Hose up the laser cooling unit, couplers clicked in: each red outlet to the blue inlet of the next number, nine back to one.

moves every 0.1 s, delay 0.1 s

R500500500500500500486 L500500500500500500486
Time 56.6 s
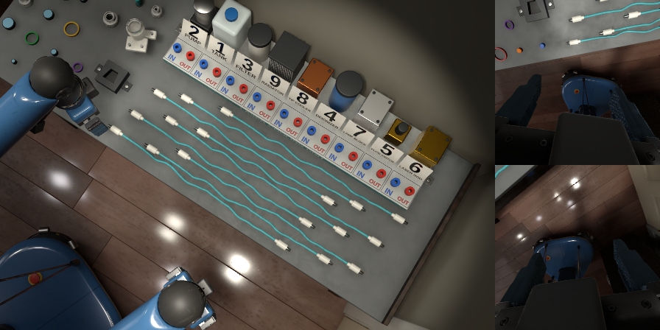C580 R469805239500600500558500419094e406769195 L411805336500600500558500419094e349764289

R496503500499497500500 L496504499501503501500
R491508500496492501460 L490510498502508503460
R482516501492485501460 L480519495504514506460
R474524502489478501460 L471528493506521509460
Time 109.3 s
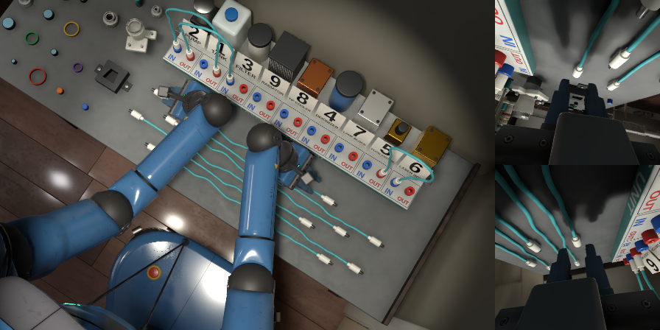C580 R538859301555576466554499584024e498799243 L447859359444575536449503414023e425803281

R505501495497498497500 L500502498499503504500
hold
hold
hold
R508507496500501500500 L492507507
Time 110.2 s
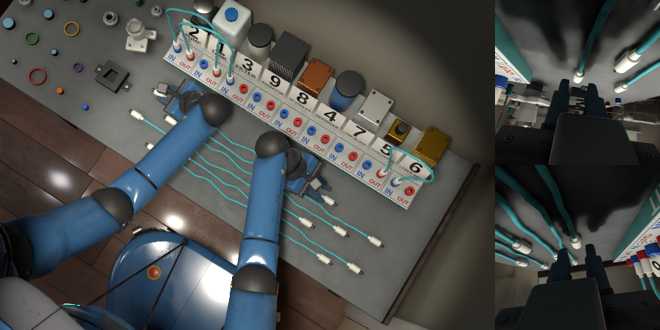C580 R545865296557573463554500584024e500799242 L441865364443573537446500416023e424803283

R507510495 L493509504
R502509498 L497508502
R500507500500500500477 L499507501500500500476
L500504500
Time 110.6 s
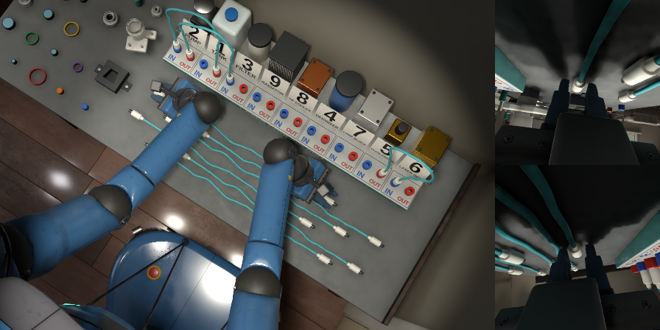C580 R548869295557573463554499584023e501799242 L438869366443573537445500416023e424802284

hold
hold
hold
R500501500
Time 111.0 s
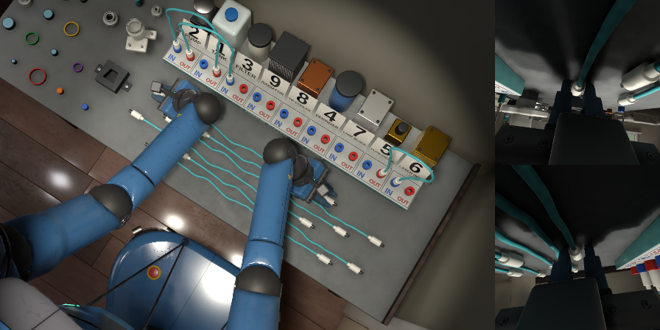C580 R548869295557573464554499584015e501799242 L438870365443573537445500416014e424802284

hold
hold
R499496500504504502500 L501496500501496496500
R499490500508509503500 L501490500502491491500
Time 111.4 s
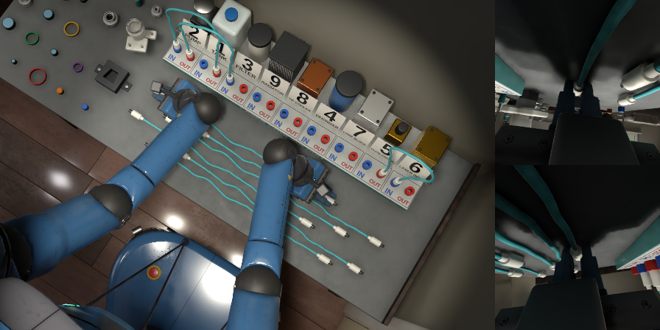C580 R548869295557574464555499584014e501799241 L438869365443573537446501416012e423802284

R498482501514515504500 L502481499504484485500
R496476502519520506500 L504476497505478481500
R495474504521522506500 L507474495505476479500
R494475507521522506500 L510475494505476478500
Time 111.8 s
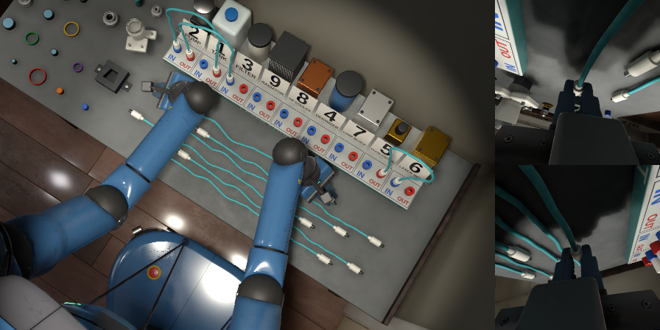C580 R547861296542586470574486566014e502802235 L439861365454584528472517405012e420803283

R493477509520522507500 L513477495505476478500
R493478510521523507500 L516478495504476479500
R493479511521523507500 L517478495504476479500
R493478511521522507500 L518478494505476478500
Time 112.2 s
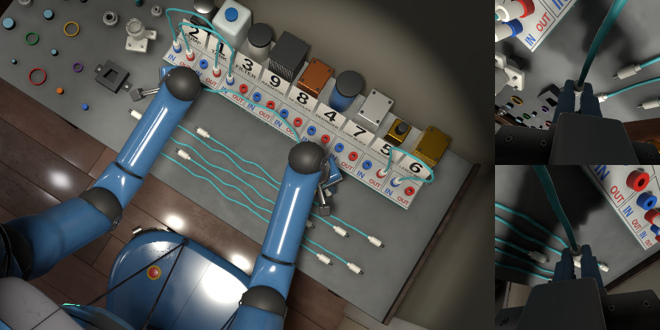C580 R544851300526596488593479530014e504804231 L446851362474594522515526405012e418804283

R493477511521522506500 L518478494505475478500
R493477512521523506500 L518477495505475478500
R493478514521523507500 L519477495505476478500
R493478516522522507500 L523478495505477477500
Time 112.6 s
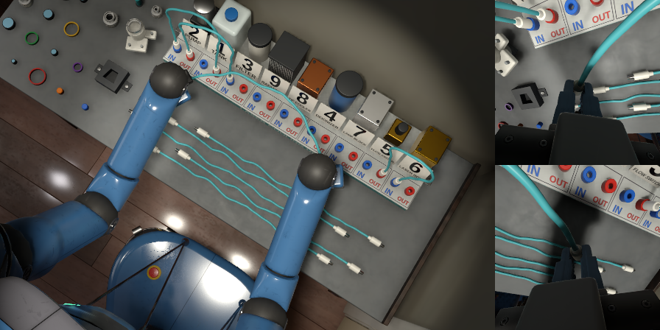C580 R541841305516598512598485491014e503805225 L454841360498597524557521421012e415806279

R490480521523520507500 L531480494506478476500
R486484528524516506500 L540484493507482476500
R482494536521507503500 L550494492507492480500
R479505542516498500500 L558505491507503485500
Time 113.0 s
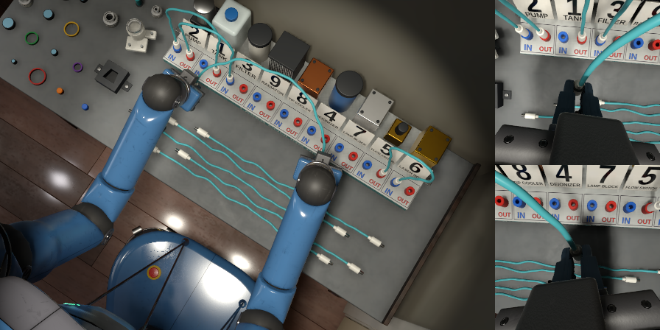C580 R535833316514590541593502463014e501807221 L469833357523591536581503442012e413807274

R479514544513493497500 L559515493508508489500
R482519543513492495500 L555520496509509491500
R489521535512493495500 L542521502509507492500
R496521526510496494500 L528521507509504493500
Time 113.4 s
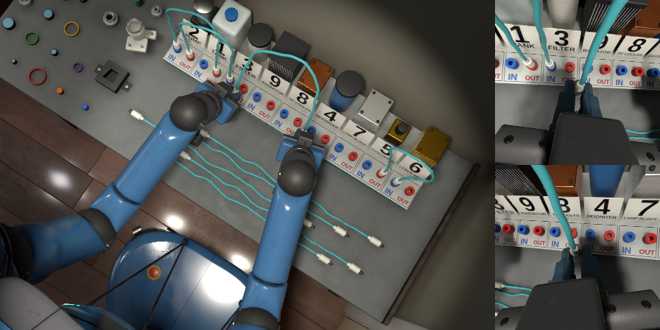C580 R527840334513579559596505472014e499806223 L493840355541581543575497434012e416807272

R501521520509498494500 L518521510510502494500
R503520517508499494500 L513520511509501495500
R503515512506499495500 L508515509507501496500
R502510507504500497500 L504510506504500498500
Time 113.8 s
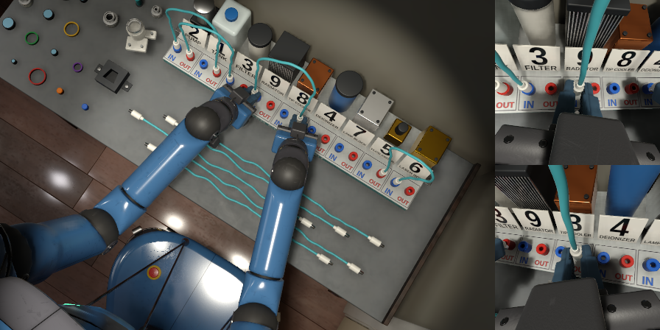C580 R528848343517570569597501474014e499806224 L501848359548571552574499432012e416807272

L501505502502500499500
R500501500
hold
hold
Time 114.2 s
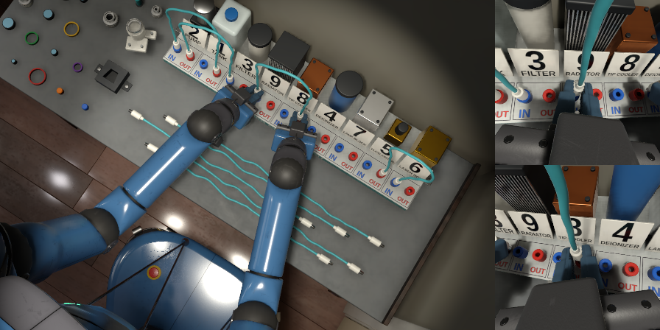C580 R528850344519568571597500474014e499806224 L502850360550568554573500432012e416807272

hold
hold
hold
hold
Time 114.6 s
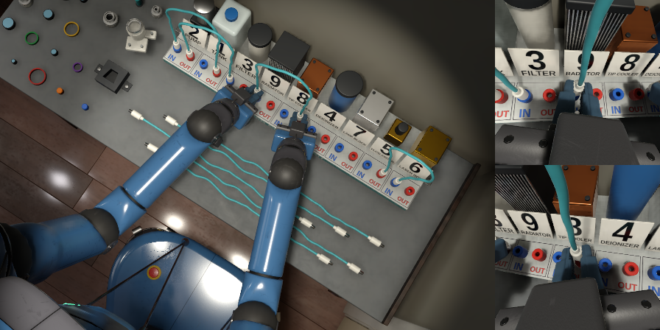C580 R528850344519568571597500474014e499806224 L502850360550568553573500432012e416807272

L500499500
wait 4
R500501500 L500501500
R500506499 L500506500
R500511499 L500512500
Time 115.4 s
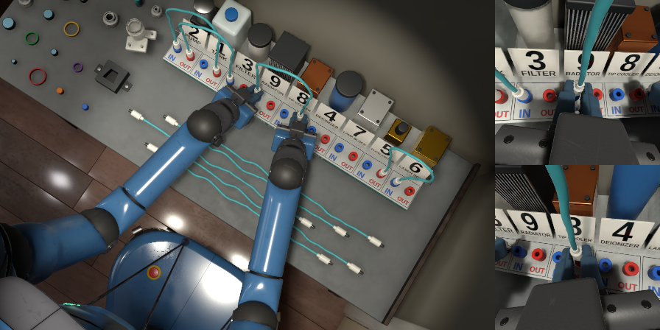C580 R528851344519568571597500474014e499806224 L502851360550568553573500432012e417807272

R500512499 L500512500
R500510500 L500510500
R500510500 L499510500500500501500
R500512499499500500500 L499512500499500501500
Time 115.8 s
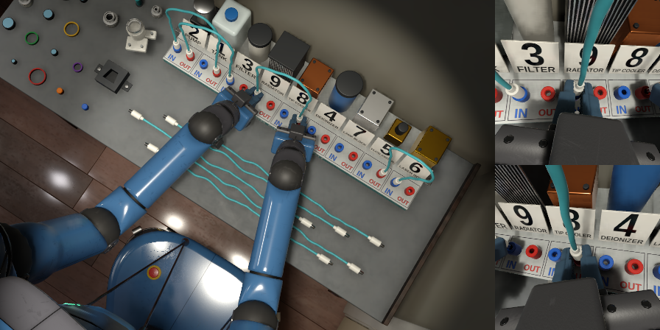C580 R528856344519568571597500474014e499806225 L502856360549569553573500432012e417807273

R500514499498500500500 L500514500499500501500
R500519499 L500519500498500502500
R500523499496500501500 L500523500
R500528499 L499528500496500503500
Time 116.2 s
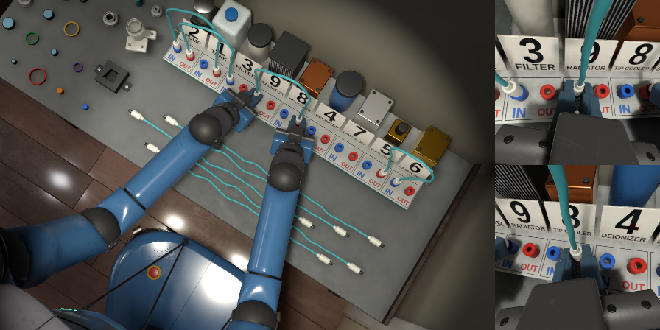C580 R528858344520566572597499474014e499805226 L502858360550567555573501432012e418806274

R500528499494499502500 L499530500495500504500
R501526499
R501520499494500502500 L499520500495500504500
R501512499495500502500 L499512500496500503500
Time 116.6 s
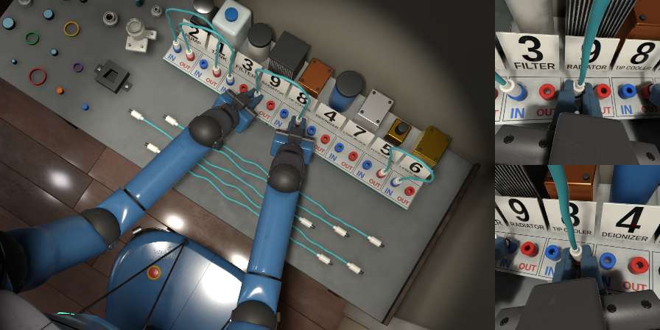C580 R528859344519566573597500474014e499805226 L502859361550567555574500432013e418806274

R501504499496500501500 L499504500497500502500
R501498500498500500500 L500498500499500501500
R501496500 L500496500
R501496500500500500500
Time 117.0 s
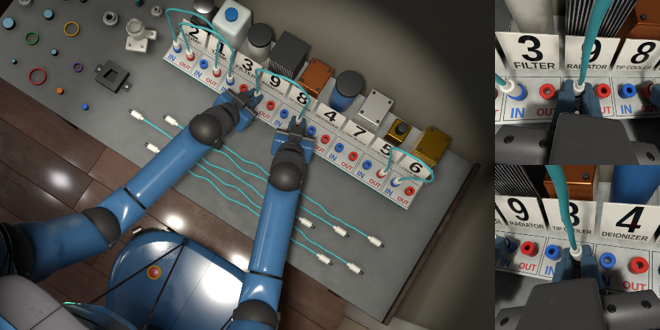C580 R528859344519568571597500475014e499806225 L502859361550568554574500432012e417807272

hold
hold
R501498500501500500510 L500497500500500500511
R500499500 L500499500
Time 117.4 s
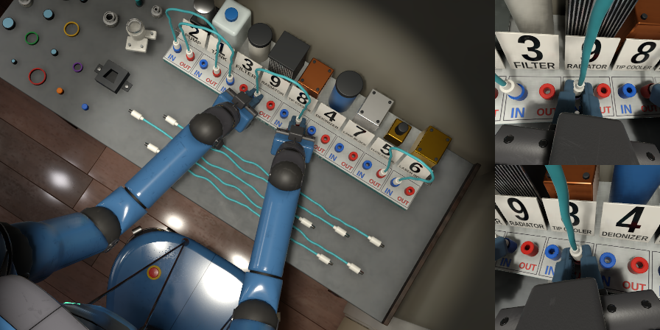C580 R528859344518568571597500475014e499806225 L502859361549569553573500432012e417807273

hold
hold
R500499499 L499499499
R500499497 L497501497
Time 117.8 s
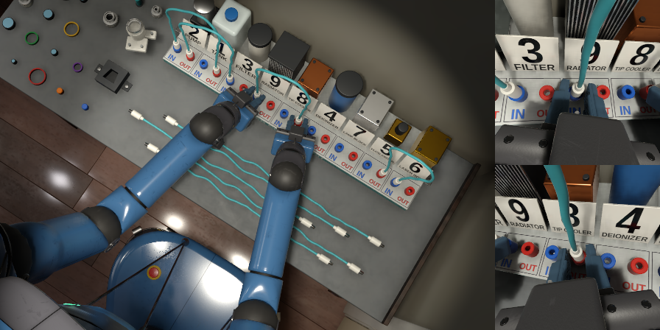C580 R528859344518567572597500475024e499806225 L502858361549568554573500432023e417806273

R499497496 L497498496
R498495494 L496495495
R497490490 L492491492
R496485485499500499500 L489486489
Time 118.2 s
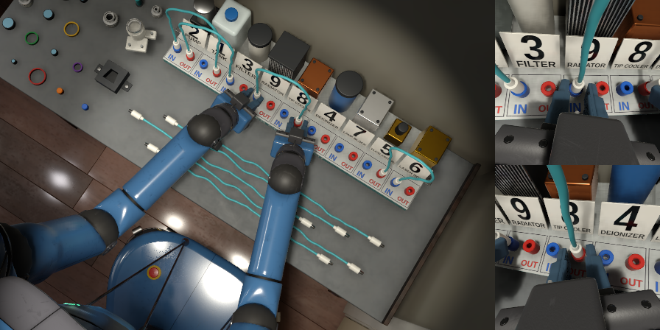C580 R527856341518567572597500475024e498807221 L500856358549569553573500432023e415807270

R496481478497499498500 L484481485500502503500
R497480472494496498500 L480480482500505507500
R501485468487491495500 L477484483499510515500
R505491466479487492500 L476491485497514522500
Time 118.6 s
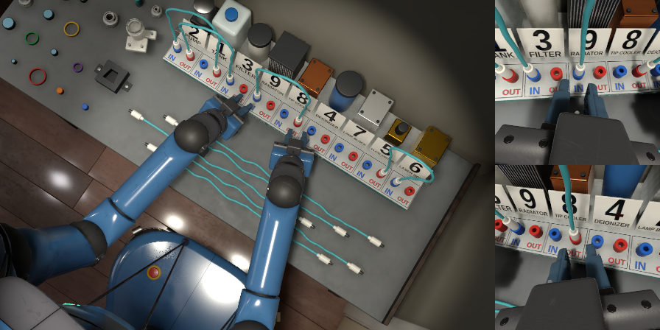C580 R526848329517574565598493482024e497808214 L491848351545574549567508426023e410809265

R509497468476485491500 L477497489496516526500
R511500470475485491500 L478500492496517527500
R511501471475485490500 L478501493497517527500
R511501472475485490500 L478502493497517527500
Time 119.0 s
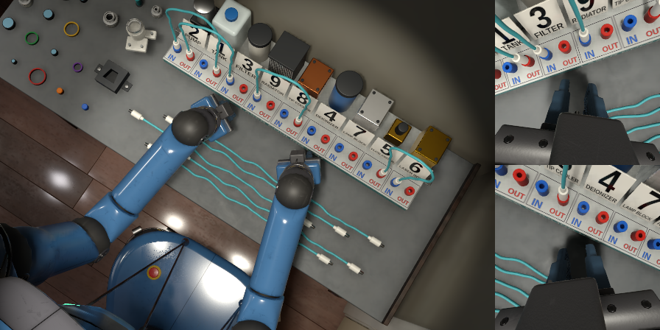C580 R530848316517590539597478510024e498808217 L482847347523590537540525412023e413808269

R512502471474485490500 L478502493497517527500
R512503471474485490500 L478502494496517527500
R513504472475484490500 L478504494496517527500
R513506472475484491500 L478506495497517527500
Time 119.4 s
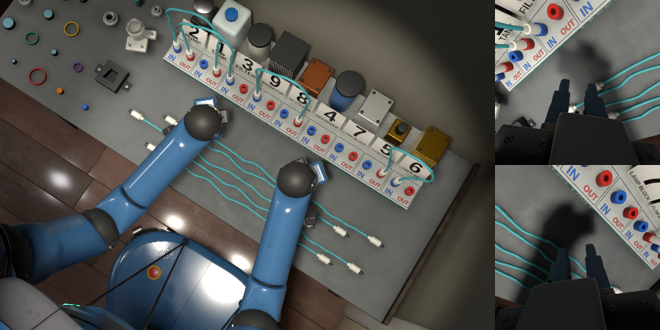C580 R536849303526596508587473541024e499807222 L472849344494595529504530405023e418806273

R513508472475485491500 L479508495497517526500
R513510472475485490500 L479510495497517526500
R513512472475485490500 L478513495497517526500
R512514473476485490500 L479515495497516526500
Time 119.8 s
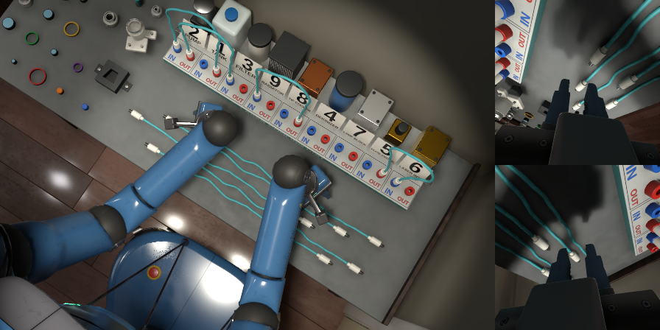C580 R541853291541589481571483568024e499806225 L462853342465588531469520407023e421806273

R512515476478486491500 L481515496497515525500
R511514479480488492500 L483513497498514522500
R508509485485491494500 L488509498498510515500
R504505491491495496500 L492505499499506509500
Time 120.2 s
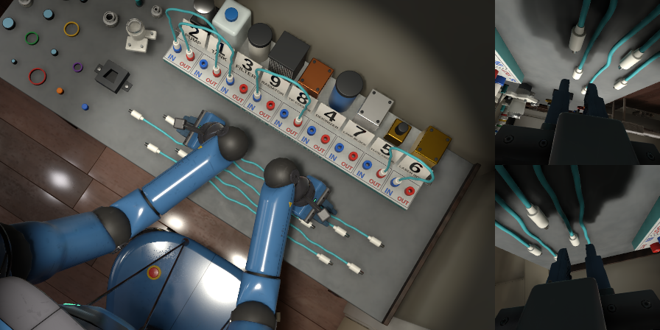C580 R546859282555576465556498583024e498806224 L455859341445575537447503415023e423805273

R502502495496498498500 L497502499500503504500
hold
L500500500
hold
R501501499 L499501501
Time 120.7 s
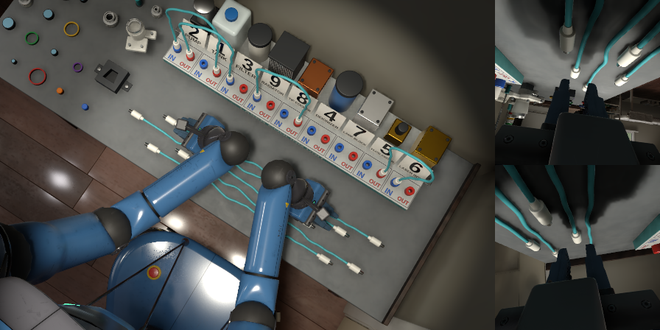C580 R547860281557573463554500584024e498806224 L454859341443573538445501416023e423805272

R506506494 L493507507
R511512489500502500500 L486513513500501500500
R515514487 L483514514
R516514489 L484513512
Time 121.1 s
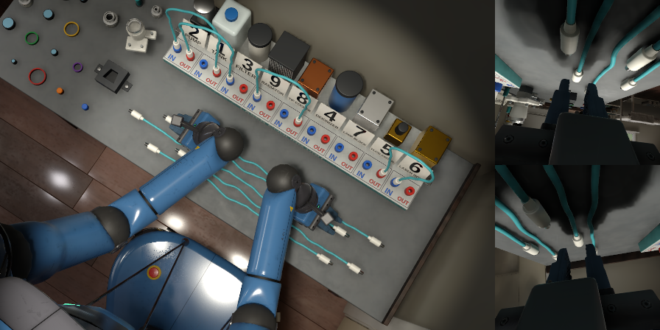C580 R551864277557573462556500583024e499807223 L449864345443573538444501417023e422806273

R511512492 L489512508
R506509496 L494510504
R503508498 L497508502
R501507499501500500476 L499506500500500500477
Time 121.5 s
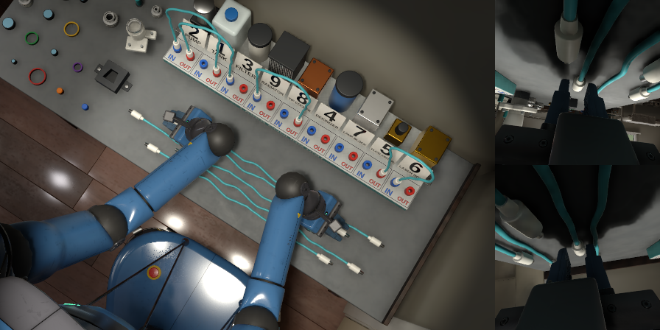C580 R555869274557573462556500583024e500807222 L446869348443573538444501417023e421806274

L500504500
R500501500
hold
hold
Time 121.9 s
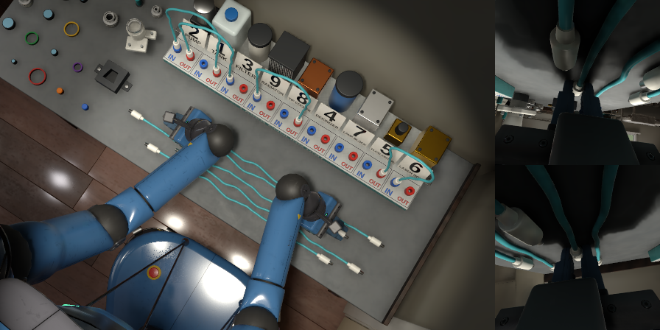C580 R554869274557574463556499583014e500807222 L446870347443573538444501417013e421805274

hold
hold
hold
R500496501504504501500 L501496500501496496500
R499490501508508503500 L501490499502491491500
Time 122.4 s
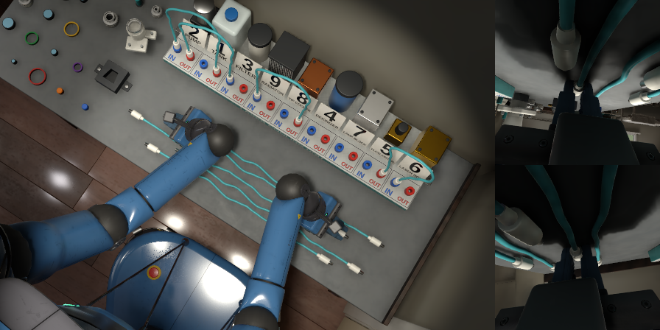C580 R554869274556574463556499583014e500807221 L446869347444573538445501417012e421806274

R497482501514514504500 L502482498503484486500
R496476503518520505500 L503476498503479481500
R494475506520522506500 L506474498504477479500
R493476511521523506500 L508476499504476479500
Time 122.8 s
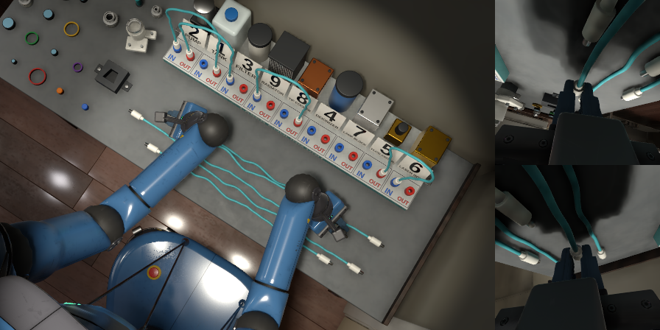C580 R553861276542585469575486565014e500807218 L447861347454584529470516406012e418806274

R492477515521523505500 L510477500504476479500
R491478518521523505500 L513478500504476478500
R491479519521522506500 L514478500504476478500
R491478519521522506500 L514478501504476478500
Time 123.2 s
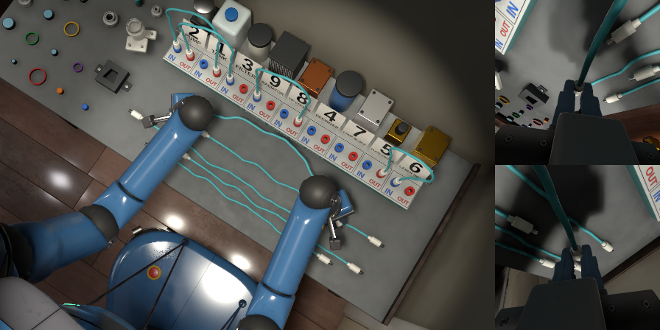C580 R549851282527595487593478529014e501807218 L452851347475594521513525404012e416807274

R490477519522522506500 L514478501504476478500
R491478520522522506500 L514478502504476479500
R491478522521522506500 L515478502504476479500
R491479524521522506500 L517478503505477478500
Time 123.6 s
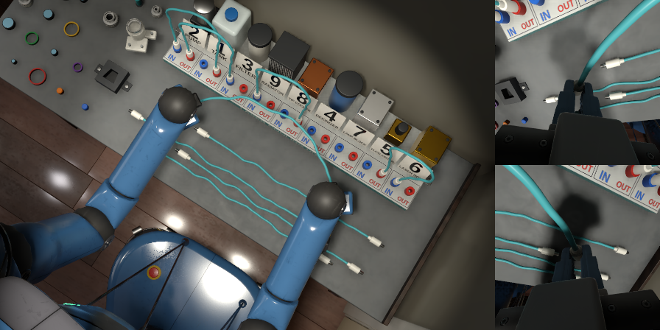C580 R545841291518598511598483490014e501808216 L459841347499597523554520418012e413807273

R490480529523521505500 L521479506506478477500
R488483536523518505500 L526483508506480477500
R485493546521510503500 L534493512507487480500
R484504555518501499500 L542504517509495485500
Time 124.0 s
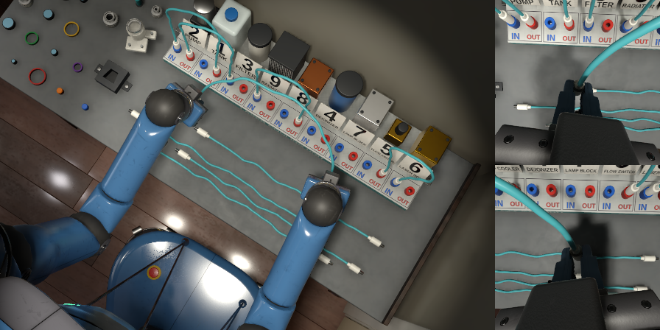C580 R541834305517591538591500459014e500808215 L469833350522591534580503440012e411808270

R485514556515496497500 L543514520510501489500
R489519552514494495500 L539519520511503491500
R495522540512495494500 L529521518510503492500
R500521529510496494500 L521521515510502493500
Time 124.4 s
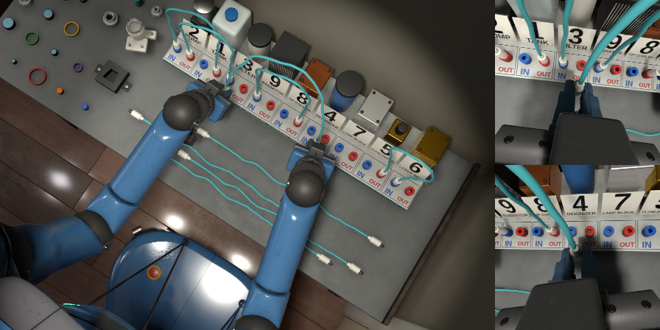C580 R535840329519579558593504464014e499807220 L486840359536581547580498440012e414807272

R503520520509498494500 L514521514510501494500
R505520516508499494500 L510520513509501496500
R504516511506500495500 L507515509507501497500
R503510506504500497500 L504509506504501498500
